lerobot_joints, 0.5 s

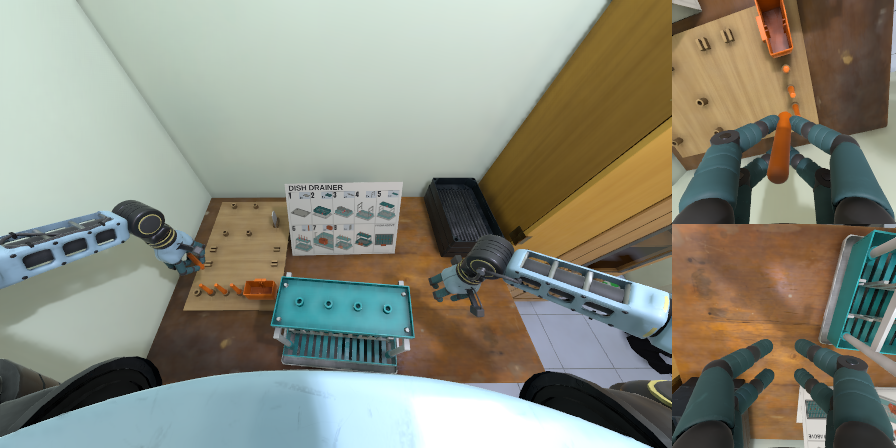R joints 31 74 -68 120 -122 68 134, 334 -299 209, 0 0 -100, -9 100 0, 22, tips 19 -19 131, 19 19 131, -19 19 131, -19 -19 131. L joints 73 81 -105 100 80 -59 9, 391 430 230, 1 1 -100, -97 24 -1, 7, tips 19 12 130, 19 -11 131, -19 -6 130, -19 3 131. Torso joints 867. Base. Camera 124 3 836, 57 2 -82, 3 -100 0
{"right_j1.pos": 31.5, "right_j2.pos": 74.1, "right_j3.pos": -67.8, "right_j4.pos": 120.2, "right_j5.pos": -121.6, "right_j6.pos": 68.3, "right_j7.pos": 134.2, "right_grip.pos": 19, "right_thumb_x.pos": 18.6, "right_thumb_y.pos": -19.0, "right_thumb_z.pos": 131.1, "right_index_x.pos": 18.6, "right_index_y.pos": 18.9, "right_index_z.pos": 130.9, "right_middle_x.pos": -18.6, "right_middle_y.pos": 19.2, "right_middle_z.pos": 130.9, "right_ring_x.pos": -18.6, "right_ring_y.pos": -18.9, "right_ring_z.pos": 130.8, "left_j1.pos": 73.3, "left_j2.pos": 80.7, "left_j3.pos": -104.8, "left_j4.pos": 100.3, "left_j5.pos": 80.1, "left_j6.pos": -59.4, "left_j7.pos": 9.1, "left_grip.pos": 6, "left_thumb_x.pos": 18.6, "left_thumb_y.pos": 11.6, "left_thumb_z.pos": 129.5, "left_index_x.pos": 18.6, "left_index_y.pos": -11.2, "left_index_z.pos": 131.0, "left_middle_x.pos": -18.6, "left_middle_y.pos": -5.6, "left_middle_z.pos": 130.2, "left_ring_x.pos": -18.6, "left_ring_y.pos": 3.3, "left_ring_z.pos": 130.6, "t1.pos": 867.2, "forward.pos": 0.0, "left.pos": 0.0, "turn_left.pos": 0.0}

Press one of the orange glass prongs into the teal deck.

{"right_j1.pos": 31.5, "right_j2.pos": 74.3, "right_j3.pos": -67.7, "right_j4.pos": 120.4, "right_j5.pos": -121.6, "right_j6.pos": 68.3, "right_j7.pos": 134.2, "right_grip.pos": 20, "right_thumb_x.pos": 18.6, "right_thumb_y.pos": -19.0, "right_thumb_z.pos": 130.3, "right_index_x.pos": 18.6, "right_index_y.pos": 19.6, "right_index_z.pos": 130.9, "right_middle_x.pos": -18.6, "right_middle_y.pos": 19.4, "right_middle_z.pos": 130.9, "right_ring_x.pos": -18.6, "right_ring_y.pos": -19.7, "right_ring_z.pos": 130.8, "left_j1.pos": 81.3, "left_j2.pos": 67.6, "left_j3.pos": -104.6, "left_j4.pos": 110.1, "left_j5.pos": 78.4, "left_j6.pos": -70.0, "left_j7.pos": 15.4, "left_grip.pos": 0, "left_thumb_x.pos": 18.6, "left_thumb_y.pos": -19.8, "left_thumb_z.pos": 108.1, "left_index_x.pos": 18.6, "left_index_y.pos": 34.8, "left_index_z.pos": 89.1, "left_middle_x.pos": -18.6, "left_middle_y.pos": 36.3, "left_middle_z.pos": 89.3, "left_ring_x.pos": -18.6, "left_ring_y.pos": -39.4, "left_ring_z.pos": 86.6, "t1.pos": 866.3, "forward.pos": -0.1, "left.pos": 0.2, "turn_left.pos": 0.0}
